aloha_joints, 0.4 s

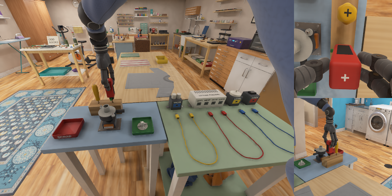R joints 145 -8 -137 90 -33 52 -169, 748 181 196, 3 -1 -100, 100 5 3, 42, tips 0 -31 176, 15 33 178, -15 33 178. Torso joints 525. Base. Camera 144 -5 501, 83 -4 -56, -5 -100 0
[2.523, -0.148, -2.390, 1.575, -0.568, 0.902, -2.952, 0.28, 0.000, -0.031, 0.176, 0.015, 0.033, 0.178, -0.015, 0.033, 0.178, 0.525, 0.000, 0.000, 0.000]

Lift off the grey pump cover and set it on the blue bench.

[2.543, -0.147, -2.389, 1.557, -0.572, 0.940, -2.962, 0.37, 0.000, -0.040, 0.177, 0.015, 0.039, 0.178, -0.015, 0.039, 0.178, 0.526, 0.000, 0.000, 0.000]
